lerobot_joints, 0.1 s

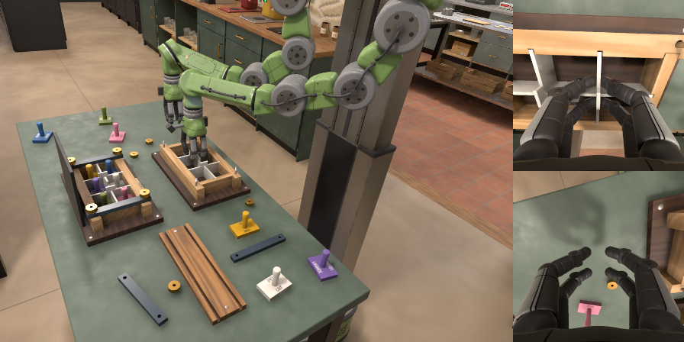R joints 47 -17 54 68 132 133 5, 347 -480 73, 1 0 -100, 19 98 1, 19, tips 19 -18 146, 18 18 147, -18 18 147, -18 -19 146. L joints -56 22 34 34 145 110 -70, 380 -242 52, 0 0 -100, 0 -100 0, 0, tips 19 7 146, 18 -8 146, -18 -8 146, -18 7 146. Torso joints 829. Base. Camera 839 705 697, -51 -66 -55, -82 56 9
{"right_j1.pos": 46.9, "right_j2.pos": -16.9, "right_j3.pos": 53.8, "right_j4.pos": 68.2, "right_j5.pos": 131.7, "right_j6.pos": 132.5, "right_j7.pos": 5.5, "right_grip.pos": 15, "right_thumb_x.pos": 18.7, "right_thumb_y.pos": -17.8, "right_thumb_z.pos": 146.5, "right_index_x.pos": 18.4, "right_index_y.pos": 17.7, "right_index_z.pos": 146.6, "right_middle_x.pos": -18.4, "right_middle_y.pos": 17.8, "right_middle_z.pos": 146.6, "right_ring_x.pos": -18.4, "right_ring_y.pos": -18.5, "right_ring_z.pos": 146.5, "left_j1.pos": -55.6, "left_j2.pos": 22.3, "left_j3.pos": 34.1, "left_j4.pos": 34.3, "left_j5.pos": 144.6, "left_j6.pos": 110.3, "left_j7.pos": -70.2, "left_grip.pos": 0, "left_thumb_x.pos": 18.5, "left_thumb_y.pos": 6.8, "left_thumb_z.pos": 146.0, "left_index_x.pos": 18.4, "left_index_y.pos": -7.8, "left_index_z.pos": 146.2, "left_middle_x.pos": -18.4, "left_middle_y.pos": -7.8, "left_middle_z.pos": 146.0, "left_ring_x.pos": -18.4, "left_ring_y.pos": 6.9, "left_ring_z.pos": 146.0, "t1.pos": 828.8, "forward.pos": 0.0, "left.pos": 0.0, "turn_left.pos": 0.0}

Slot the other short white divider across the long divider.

{"right_j1.pos": 46.9, "right_j2.pos": -16.9, "right_j3.pos": 53.7, "right_j4.pos": 68.2, "right_j5.pos": 131.7, "right_j6.pos": 132.5, "right_j7.pos": 5.5, "right_grip.pos": 16, "right_thumb_x.pos": 18.7, "right_thumb_y.pos": -17.8, "right_thumb_z.pos": 146.5, "right_index_x.pos": 18.4, "right_index_y.pos": 17.6, "right_index_z.pos": 146.6, "right_middle_x.pos": -18.4, "right_middle_y.pos": 17.9, "right_middle_z.pos": 146.5, "right_ring_x.pos": -18.4, "right_ring_y.pos": -18.4, "right_ring_z.pos": 146.5, "left_j1.pos": -55.5, "left_j2.pos": 22.1, "left_j3.pos": 34.0, "left_j4.pos": 34.4, "left_j5.pos": 144.7, "left_j6.pos": 110.0, "left_j7.pos": -70.0, "left_grip.pos": 0, "left_thumb_x.pos": 18.5, "left_thumb_y.pos": 7.8, "left_thumb_z.pos": 146.0, "left_index_x.pos": 18.4, "left_index_y.pos": -8.8, "left_index_z.pos": 146.2, "left_middle_x.pos": -18.4, "left_middle_y.pos": -8.8, "left_middle_z.pos": 146.0, "left_ring_x.pos": -18.4, "left_ring_y.pos": 7.9, "left_ring_z.pos": 146.0, "t1.pos": 828.8, "forward.pos": 0.0, "left.pos": 0.1, "turn_left.pos": 0.0}
